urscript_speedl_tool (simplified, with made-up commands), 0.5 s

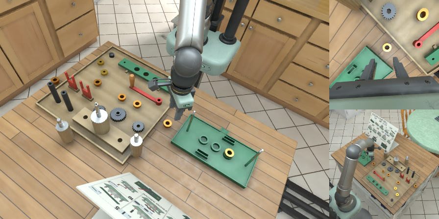R 100 606 434, 0 100 0, -29 0 96, 43. Base. Camera 718, 8 81 58, 99 -10 0

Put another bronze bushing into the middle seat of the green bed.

speedl(in_tool([0.021, 0.022, 0.107, 0.00, 0.00, 0.00]), a=5)
rq_move(155)
set_base([0.000, 0.000, 0.000])
